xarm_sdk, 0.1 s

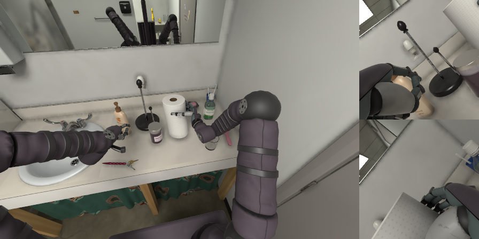R 717 -134 232, 64 77 0, 77 -64 1, 109, tips 16 -24 137, 21 99 140, 4 100 141, -13 101 137, -28 104 121. L 595 192 158, 41 -9 -91, -89 19 -42, 0, tips 34 -88 105, 30 -117 140, 5 -31 67, -9 -29 61, -21 -30 56. Camera 55 -16 762, 72 -14 -68, -19 -98 0
right.set_servo_cartesian([716.5, -133.9, 231.8, 71.7, -89.5, 158.8])
right.set_gripper_position(812)
right.move_thumb(15.8, -24.4, 137.4)
right.move_index(20.7, 99.3, 139.8)
right.move_middle(3.5, 100.2, 141.1)
right.move_ring(-12.9, 100.6, 136.9)
right.move_little(-27.7, 103.5, 121.1)
left.set_servo_cartesian([595.0, 192.5, 157.9, -155.1, -0.1, -102.1])
left.set_gripper_position(0)
left.move_thumb(34.4, -88.2, 105.5)
left.move_index(29.6, -117.4, 140.1)
left.move_middle(5.3, -31.1, 67.0)
left.move_ring(-8.7, -29.5, 60.9)
left.move_little(-21.4, -30.1, 56.0)

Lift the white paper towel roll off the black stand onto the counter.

right.set_servo_cartesian([704.7, -148.6, 223.3, 90.7, -89.7, 139.8])
right.set_gripper_position(701)
right.move_thumb(13.5, -5.4, 142.4)
right.move_index(20.6, 88.2, 140.6)
right.move_middle(4.2, 91.4, 140.6)
right.move_ring(-12.8, 97.5, 137.3)
right.move_little(-27.7, 103.6, 121.1)
left.set_servo_cartesian([595.1, 192.5, 157.7, -155.1, -0.1, -102.1])
left.move_thumb(34.7, -88.4, 105.4)
left.move_index(29.6, -117.5, 140.0)
left.move_middle(5.3, -31.1, 66.9)
left.move_little(-21.3, -30.2, 56.5)
